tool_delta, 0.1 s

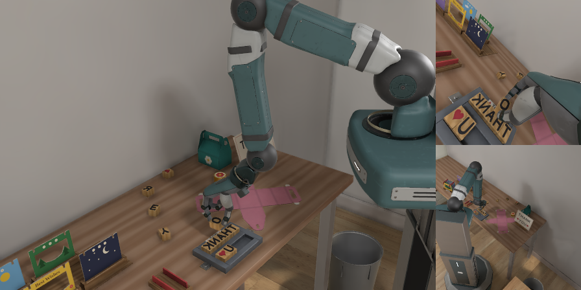R -27 730 1006, -5 100 -7, -88 -1 47, 15, tips 14 26 125, 15 68 126, 6 43 68. Base. Camera 811, -1 45 89, 100 3 0

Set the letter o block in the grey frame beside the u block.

R507454502500510510485t502505499i500495499m500500500 B500500500
